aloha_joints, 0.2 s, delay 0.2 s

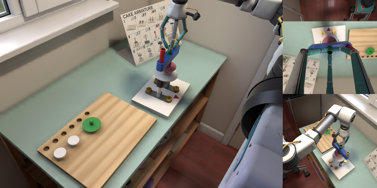R joints 92 83 -85 107 92 -95 -36, 467 -531 288, 1 1 -100, 50 86 2, 16, tips 0 -14 199, 12 7 199, -13 7 199. Torso joints 430. Base. Camera 86 277 830, 39 -62 -69, -81 -58 7
[1.607, 1.456, -1.486, 1.875, 1.604, -1.661, -0.624, 0.09, 0.000, -0.014, 0.199, 0.012, 0.007, 0.199, -0.013, 0.007, 0.199, 0.430, 0.000, 0.000, 0.000]

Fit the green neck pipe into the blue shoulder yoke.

[1.589, 1.458, -1.494, 1.878, 1.595, -1.637, -0.625, 0.01, 0.000, -0.007, 0.197, 0.003, 0.002, 0.196, -0.004, 0.002, 0.196, 0.430, 0.000, 0.000, 0.000]
